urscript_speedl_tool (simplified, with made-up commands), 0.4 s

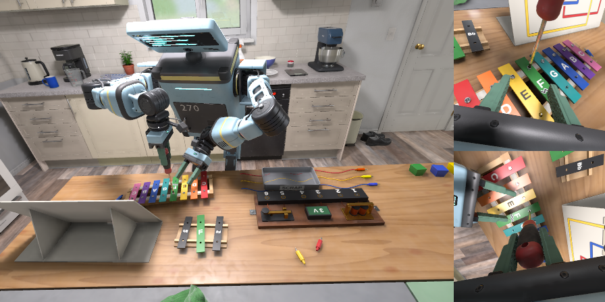R -237 432 657, -2 100 -1, -8 -1 -100, 32. L -201 565 706, -53 54 -65, -77 0 63, 60. Base. Camera 637, -3 53 85, 100 5 0

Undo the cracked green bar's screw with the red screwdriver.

right: speedl(in_tool([-0.004, -0.004, 0.000, -0.04, 0.01, -2.07]), a=5)
right: rq_move(254)
left: speedl(in_tool([0.000, 0.000, 0.000, 0.00, 0.00, 0.00]), a=5)
left: rq_move(116)
set_base([0.000, 0.000, 0.000])
